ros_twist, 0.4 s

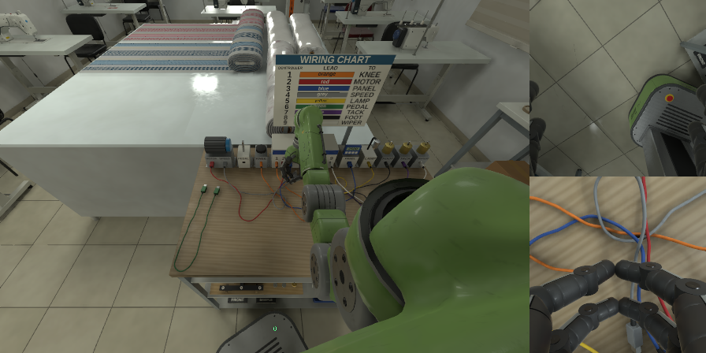R 506 -398 79, -13 25 -96, 89 45 0, 0, tips 19 -9 144, 18 6 143, -18 7 144, -18 -6 144. L 299 499 26, 0 0 -100, 38 -93 0, 126, tips 18 74 147, 18 -74 147, -18 -74 147, -18 74 147. Base. Head -30 50. Camera 100 -39 721, 56 -32 -76, -50 -87 0

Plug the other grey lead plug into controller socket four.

right_twist: {linear: {x: 0.000, y: 0.008, z: -0.001}, angular: {x: 0.05, y: 0.03, z: -0.13}}
right_gripper: {position: 0.014}
right_thumb: {thumb_x: 0.000, thumb_y: -0.013, thumb_z: 0.005}
right_index: {index_x: 0.000, index_y: 0.021, index_z: 0.008}
right_middle: {middle_x: 0.000, middle_y: 0.022, middle_z: 0.008}
right_ring: {ring_x: 0.000, ring_y: -0.021, ring_z: 0.008}
left_twist: {linear: {x: 0.000, y: 0.000, z: 0.000}, angular: {x: 0.00, y: 0.00, z: 0.00}}
left_gripper: {position: 0.126}
left_thumb: {thumb_x: 0.000, thumb_y: 0.000, thumb_z: 0.000}
left_index: {index_x: 0.000, index_y: 0.000, index_z: 0.000}
left_middle: {middle_x: 0.000, middle_y: 0.000, middle_z: 0.000}
left_ring: {ring_x: 0.000, ring_y: 0.000, ring_z: 0.000}
cmd_vel: {linear: {x: 0.000, y: 0.000}, angular: {z: 0.000}}
head: {pan: 0.00, tilt: 0.00}
